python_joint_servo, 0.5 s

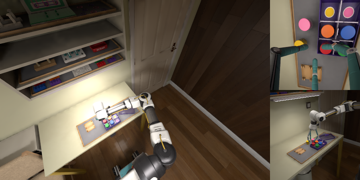R joints 79 27 -95 105 66 -78 -73, 592 -5 82, 19 5 -98, -88 44 -15, 43, tips 0 -28 200, 24 14 200, -24 14 199. Torso joints 415. Camera 50 -46 1112, 51 -32 -80, -54 -84 0
arm.servo_j([1.375, 0.467, -1.659, 1.831, 1.153, -1.363, -1.270])
arm.gripper.move(0.043)
arm.move_thumb(0.000, -0.028, 0.200)
arm.move_index(0.024, 0.014, 0.200)
arm.move_middle(-0.024, 0.014, 0.199)
torso.move(0.415)

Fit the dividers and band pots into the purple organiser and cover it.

arm.servo_j([1.356, 0.423, -1.622, 1.665, 1.120, -1.303, -1.223])
arm.move_index(0.024, 0.014, 0.199)
